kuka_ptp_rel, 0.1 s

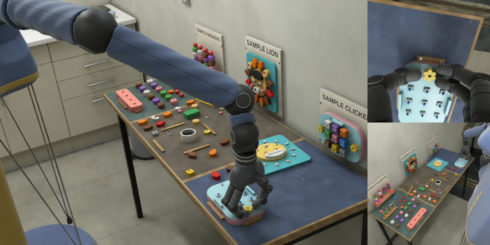R joints 77 95 -119 58 -53 21 -105, 264 -1114 829, -1 0 -100, -97 25 1, 25, tips 0 -25 158, 15 23 160, -15 23 161. Torso joints 822. Base. Camera -620 -1880 1735, 59 67 -45, 71 -70 -11

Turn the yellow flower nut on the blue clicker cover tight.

PTP_REL {A1 0.03, A2 0.03, A3 0.08, A4 0.05, A5 -0.09, A6 -0.07, A7 -0.03}
GRIP(17.8)
SET_thumb({thumb_x 0.0, thumb_y 2.5, thumb_z 0.0})
SET_index({index_x 0.0, index_y -2.5, index_z -0.5})
SET_middle({middle_x 0.0, middle_y -3.1, middle_z -0.5})
